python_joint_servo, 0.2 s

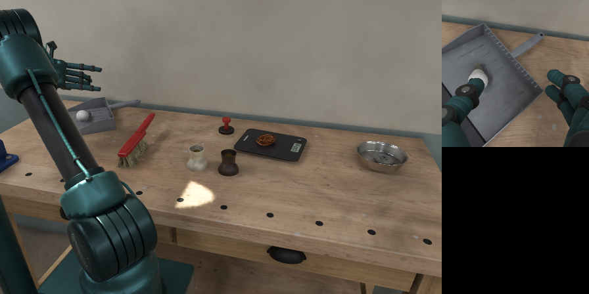R joints -60 41 75 59 24 99, 598 463 175, 79 -19 -58, -4 -97 26, 75, tips 0 -48 144, 35 103 129, 12 46 146, -12 46 146, -35 103 129. Camera -395 -315 562, 85 22 -48, 25 -97 0
arm.servo_j([-1.041, 0.719, 1.308, 1.029, 0.425, 1.729])
arm.gripper.move(0.075)
arm.move_thumb(0.000, -0.048, 0.144)
arm.move_index(0.035, 0.103, 0.129)
arm.move_middle(0.012, 0.046, 0.146)
arm.move_ring(-0.012, 0.046, 0.146)
arm.move_little(-0.035, 0.103, 0.129)

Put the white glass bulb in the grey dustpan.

finish()
